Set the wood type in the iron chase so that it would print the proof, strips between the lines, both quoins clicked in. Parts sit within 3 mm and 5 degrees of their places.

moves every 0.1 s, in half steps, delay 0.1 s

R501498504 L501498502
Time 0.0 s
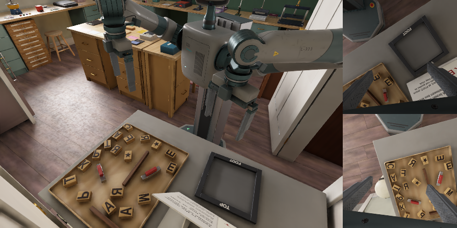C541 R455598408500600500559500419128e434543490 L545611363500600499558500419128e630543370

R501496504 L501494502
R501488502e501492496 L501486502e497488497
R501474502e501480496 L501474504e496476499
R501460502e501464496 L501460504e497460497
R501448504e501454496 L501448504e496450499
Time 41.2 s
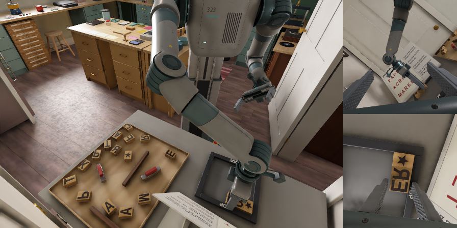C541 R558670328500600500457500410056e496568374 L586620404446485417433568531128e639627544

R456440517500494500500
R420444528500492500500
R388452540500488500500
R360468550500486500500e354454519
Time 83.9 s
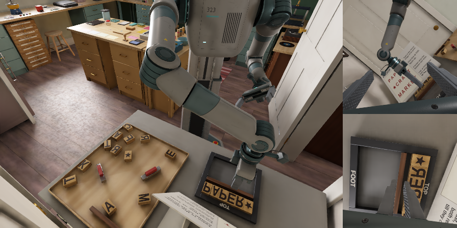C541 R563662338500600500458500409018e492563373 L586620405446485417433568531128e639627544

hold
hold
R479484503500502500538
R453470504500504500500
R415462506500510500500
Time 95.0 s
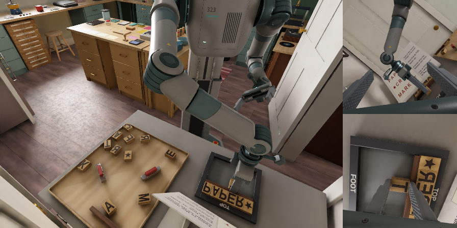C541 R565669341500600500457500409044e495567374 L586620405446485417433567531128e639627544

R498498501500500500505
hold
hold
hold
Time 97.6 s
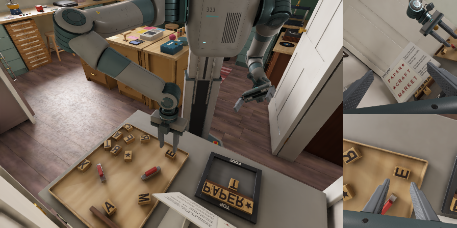C541 R497656375500600499593499464049e427545396 L586620405446485417433568531128e639627544

R356518575501398502500e384530641
R358524576501398502500e395526646
R363528573501402502500e409526647
R371530571501408502500e426518638
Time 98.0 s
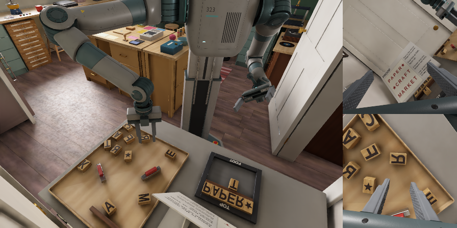C541 R473658387500600500598500520049e406549419 L586620405446485417433568531128e639627544

R394524557499424502500
R420518543499444502500
R454510525499466502500
hold
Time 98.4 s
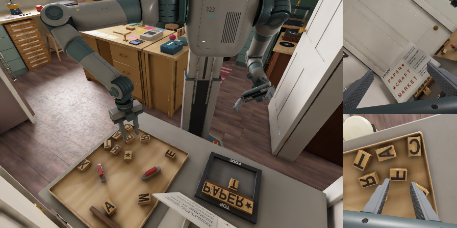C541 R454663396500600500579500561049e396551439 L586620405446485417433568531128e639627544

hold
hold
hold
R501498502500500500500
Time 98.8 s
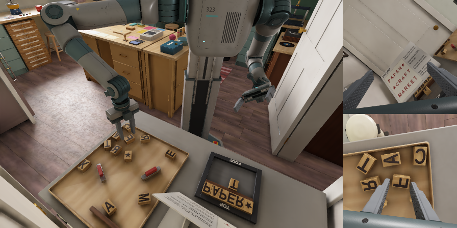C541 R451664398500600500575500567049e395551442 L586620404446485417433568531128e639627544

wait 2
R505504503500500500507
R507512504
R507524504
R505532503
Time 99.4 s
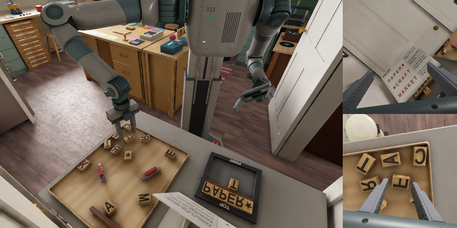C541 R451665398500600500574500567056e395552441 L586620405446485417433568531128e639627544

R501526502
hold
hold
hold
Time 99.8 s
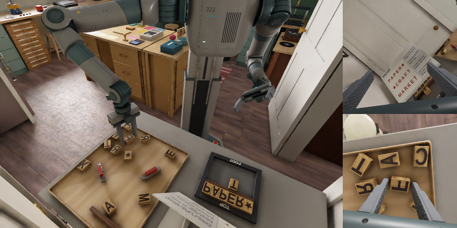C541 R452669398500600500574500567056e396553439 L586620404446485417433568531128e639627544

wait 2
R504498501
R504498499
hold
R504498501
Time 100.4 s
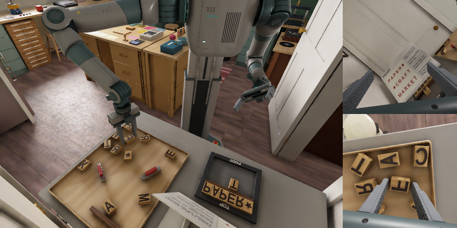C541 R452669398500600500574500567056e396554439 L586620405446485417433568531128e639627544

hold
hold
R501496502500500500481
hold
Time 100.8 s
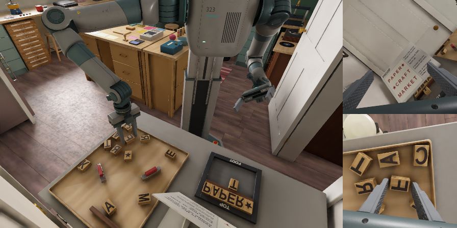C541 R452670398500600500574500567055e396554439 L586620404446485417433568531128e639627544

hold
hold
R504488501
R504472501500500500490
R513452497500506500500
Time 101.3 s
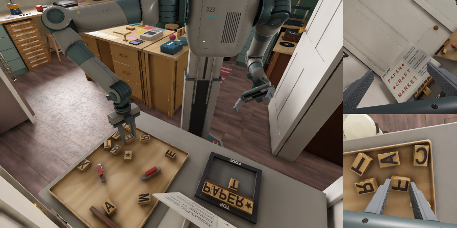C541 R452669398500600500574500567044e396553439 L586620404446485417433568531128e639627544

R528440489500520500500
R557438474500542500500
R590442456500566500500e536490419
R619456441500588500500e558500383
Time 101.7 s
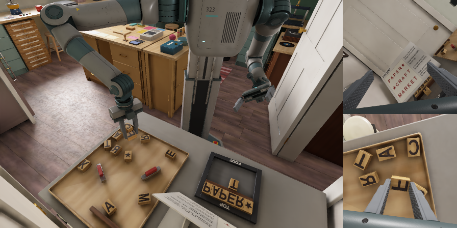C541 R457660395500600500583500556044e396551439 L586620405446485417433568531128e639627544

R640470434500602500500e578508362
R647484430500608500500
R652492429500612500500
R652496429501612498500
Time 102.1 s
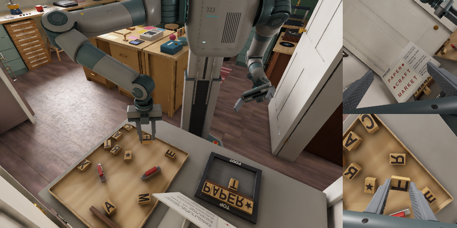C541 R479655384499600500600501503044e407552418 L586620404446485417433568531128e639628544

R653496429499614498500
R653498429498614499500e622536394
R654498427498614499500e628534402
R652500427498612499500e633536411
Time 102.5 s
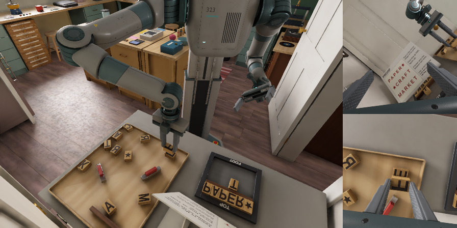C541 R504655372499600501582501442044e426558398 L586620405446485417433568531128e639627544

R652504427498612499500e637540423
R652508429498612499500e640540432
R652514429498614499500
R647520430496612499500
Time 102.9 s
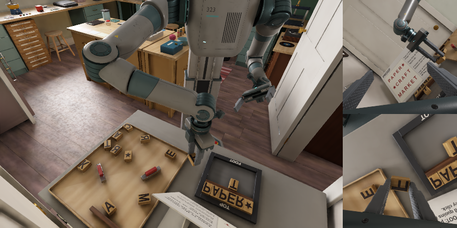C541 R529656360500600501531502405044e448564384 L586620404446485417433568531128e639627544

R643524430496608499500
R624522438496594499500
R598518452498574499500
R564512469498550499500
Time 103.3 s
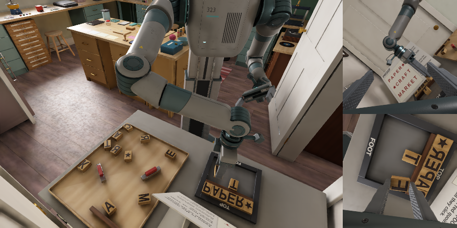C541 R551660349500600501473501404044e472571378 L586620404446485417433567531128e639627544

R531506484498528499500
hold
R501498498
R498498501498500499500
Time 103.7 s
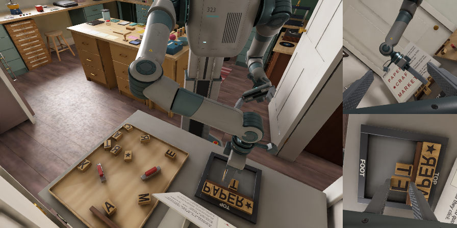C541 R558661346500600501457501410044e481574377 L586620405446485417433568531128e639627544

hold
hold
R498498501
R496502501
R494518500
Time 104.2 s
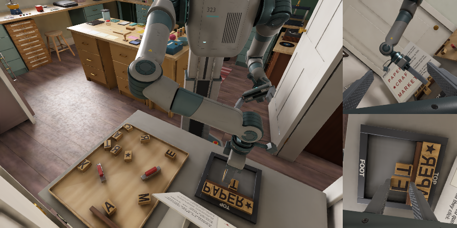C541 R558661346500600500458500409044e481574377 L586620405446485417433568531128e639627544

R496536501
R498542501498500501500
R500536500
R505522495
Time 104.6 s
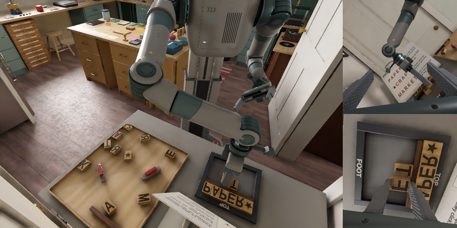C541 R557666346500600500458500409044e481576377 L586620405446485417433568531128e639627544

R511510490
R520504487
R524500486
R528500487
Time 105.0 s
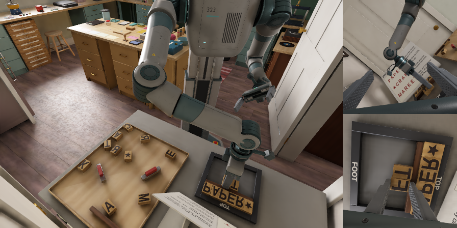C541 R558669344499600499457499410044e484578378 L586620405446485417433568531128e639627544

R526500486
R522500489
R515500492
hold
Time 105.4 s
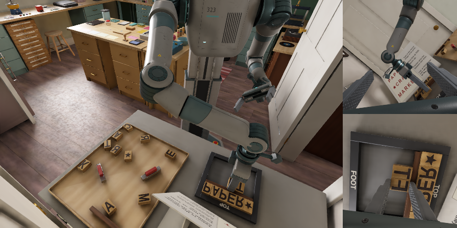C541 R563669342499600500458499409044e490578377 L586620404446485417433567531128e639627544

hold
R500498500
hold
hold
R500498500500500500510
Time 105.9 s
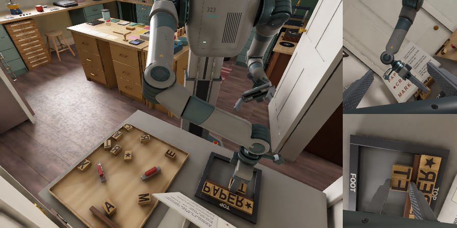C541 R564670341499600499458499409044e491579377 L586620405446485417433567531128e639627544

R498498501500500500505
hold
hold
hold
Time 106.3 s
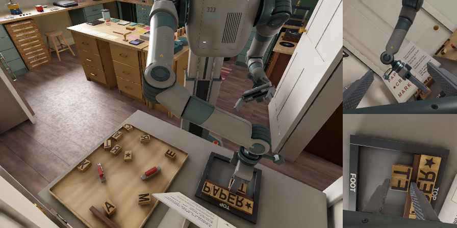C541 R564670341499600500457499409049e491579377 L586620405446485417433567531128e639627544

hold
R499494502
R499488502
R499480502
R499472502
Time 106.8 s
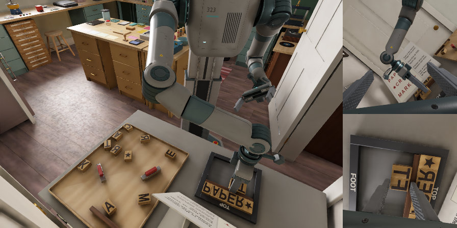C541 R564669341499600500458499409049e491578377 L586620405446485417433568531128e639627544

R489462501500504500500
R469450498500514500500
R435446495500528500500
R396448495501546498500
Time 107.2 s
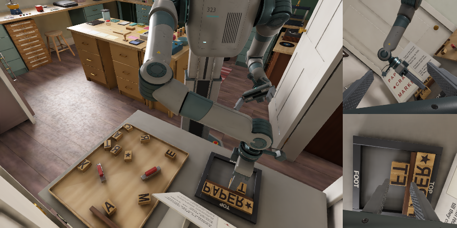C541 R562663341499600499454499411049e488575376 L586620404446485417433567531128e639627544

R362460496501560498500
R340472501501570498500
R328486508500574500500
R325494513500576500500e354488550
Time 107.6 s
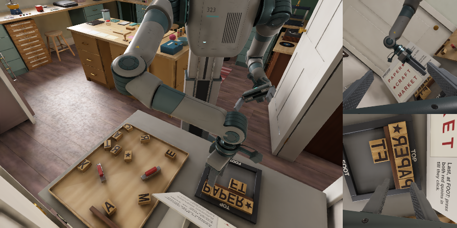C541 R540657340500600499427500431049e469572378 L586620405446485417433568531128e639627544

R324496515500578500500
R322498515502578501500
R323498511502578501500
R327498505502578501500
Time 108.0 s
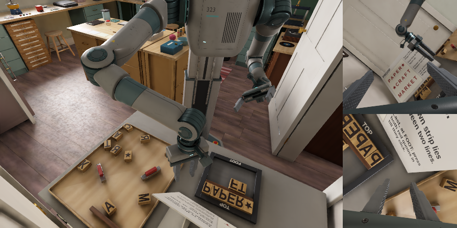C541 R511656342500600499405500469049e445570387 L586620405446485417433568531128e639627544

R329500496500576500500
R332504484500576500500
R337512469500576500500
R339518451499578502500e462498533
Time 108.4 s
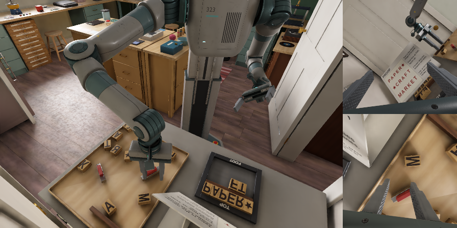C541 R483657340500600500401501513049e428569399 L586620405446485417433568531128e639627544

R348526434499576502500e486502513
R357528416499574502500
R380526414499564502500
R409520422498550501500
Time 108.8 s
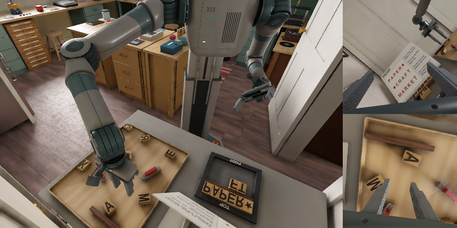C541 R458661329500600500415500553049e423569403 L586620405446485417433568531128e639627544

R441512443498534501500
hold
R491500487
R501498496
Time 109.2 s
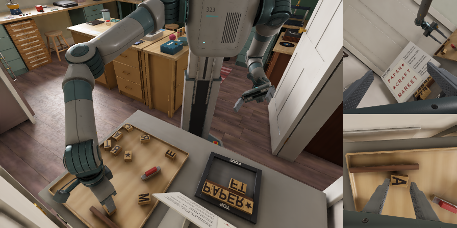C541 R448664320500600500427500568049e429571399 L586620404446485417433568531128e639627544

hold
hold
R502504501500496500507
R502512501500494500500
R502524501499494502500
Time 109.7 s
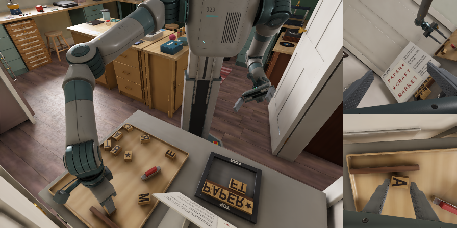C541 R448664319500600500427500568056e429572399 L586620405446485417433568531128e639627544

R502532501
R504528501
R502516501500498500500
hold
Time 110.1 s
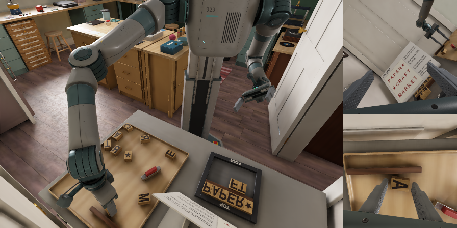C541 R448669319499600500425500566056e431574398 L586620405446485417433568531128e639627544

R501498502
hold
hold
hold
R501496502500500500481
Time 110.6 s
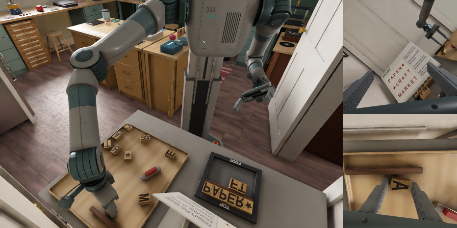C541 R448670319500600500424500566056e432575398 L586620405446485417433568531128e639627544

hold
hold
hold
R501494502
R501480502
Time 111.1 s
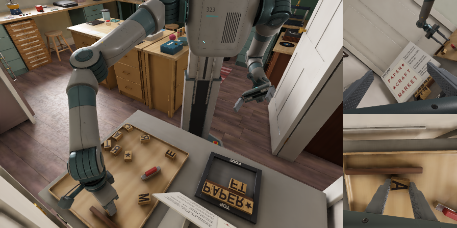C541 R448670319500600500424500566044e431575398 L586620405446485417433568531128e639627544

R503462503500500500490
R518444511500492500500
R539436525500480500500
R573440544500462500500
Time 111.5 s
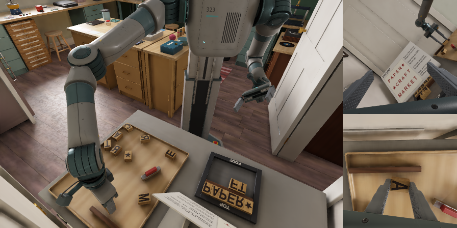C541 R449665319500600500424500565044e430572398 L586620404446485417433568531128e639627544

R602448558502448501500
R628464565502436501500
R643478563502428501500
R653490555502424499500
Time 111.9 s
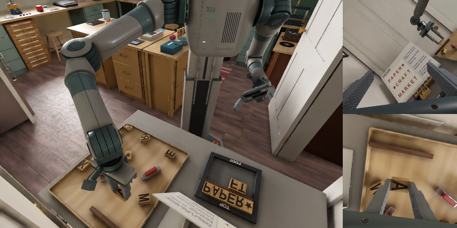C541 R463657327499600499410499544044e426568401 L586620405446485417433568531128e639627544

R657496548502424499500e548502461
R659498540502424499500
R661498533502424501500
R662498529500424500500
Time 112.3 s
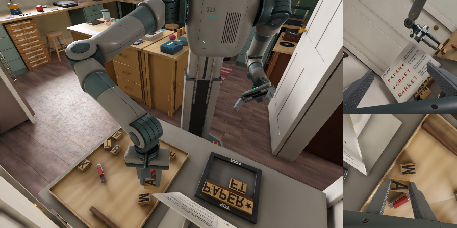C541 R488656335499600500400499502044e432568396 L586620404446485417433568531128e639627544

R661500524500424500500
R662502522501424498500
R660506520501424498500
R660512520501424498500
